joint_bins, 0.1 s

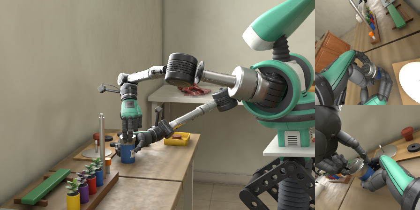R joints 74 -2 -95 57 -150 -6 -58, 537 297 908, -24 94 -25, 97 25 1, 47, tips 15 17 124, 22 78 125, 4 79 125, -12 79 122, -28 75 109. L joints 116 33 -121 71 98 -110 156, 538 301 957, 0 -1 -100, 57 -82 1, 57, tips 15 -9 124, 24 -82 126, 6 -82 126, -10 -41 66, -21 -39 60. Torso joints 238. Base. Camera -210 1548 1364, 44 -88 -19, -89 -45 0

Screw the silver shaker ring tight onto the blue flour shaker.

128 128 128 128 128 128 128 85 128 128 128 128 128 128 128 128 128 128 128 128 128 128 128 133 135 127 146 114 136 108 104 129 117 125 128 133 127 128 133 127 128 128 127 128 128 127 128 128 128 128
